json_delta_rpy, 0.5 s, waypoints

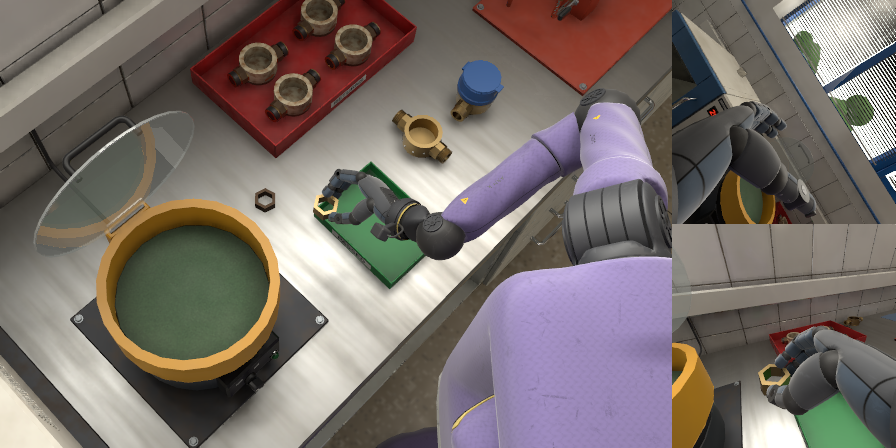R 317 -463 196, 72 0 -69, 10 -99 10, 25, tips 18 23 105, 26 63 107, 7 63 107. L 413 51 496, -3 -98 17, -100 4 8, 83, tips 17 11 104, 26 -92 107, 7 -92 107. Camera 394 113 1408, -6 -41 -91, -100 1 6

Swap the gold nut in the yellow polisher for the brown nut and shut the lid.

{"right": {"position": {"x": -72.9, "y": -44.9, "z": -83.5}, "rotation": {"roll": -0.3, "pitch": 0.2, "yaw": -5.7}, "grip": 0.12, "thumb": {"thumb_x": 2.1, "thumb_y": 10.9, "thumb_z": -3.0}, "index": {"index_x": 0.0, "index_y": -10.8, "index_z": -3.5}, "middle": {"middle_x": 0.0, "middle_y": -5.8, "middle_z": -1.5}}, "left": {"position": {"x": 0.0, "y": 0.3, "z": 0.1}}}
